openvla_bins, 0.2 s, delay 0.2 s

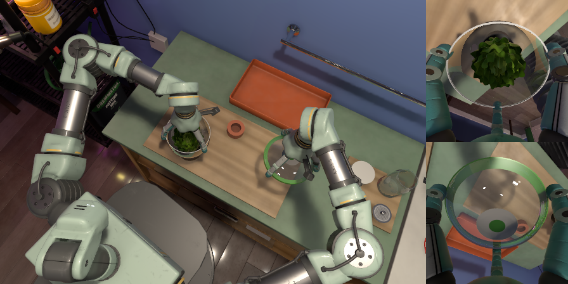R 234 49 907, -3 38 93, -92 -37 12, 142, tips 0 -85 145, 74 42 145, -73 41 146. L -84 -33 985, -3 38 92, 67 69 -26, 142, tips 0 83 146, 69 -39 147, -70 -39 147. Base. Camera 1070, 3 -38 -92

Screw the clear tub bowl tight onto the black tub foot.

128 128 128 128 128 128 248 128 128 128 128 128 128 128 128 128 129 128 128 125 160 205 233 128 128 128 129 128 128 128 127 127 128 128 128
